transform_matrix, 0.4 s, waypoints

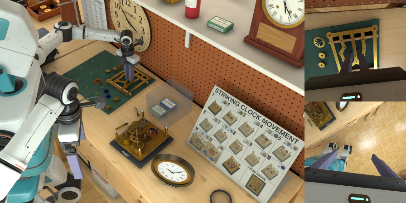R 301 -265 412, 0 0 -100, 0 -100 0, 128. L 462 512 30, -1 0 -100, 66 -75 0, 20. Base. Camera 465 -866 1199, 6 71 -70, 100 -10 -1
right matrix: 1.000 -0.001 0.000 0.301 -0.001 -1.000 0.001 -0.265 0.000 -0.001 -1.000 0.412; gripper: 0.128
left matrix: 0.748 0.664 -0.005 0.462 0.664 -0.748 -0.001 0.512 -0.004 -0.003 -1.000 0.030; gripper: 0.020
base: 0.000 0.000 0.000

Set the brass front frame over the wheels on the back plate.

left matrix: 0.748 0.664 -0.004 0.462 0.664 -0.748 -0.001 0.512 -0.003 -0.002 -1.000 0.037; gripper: 0.000
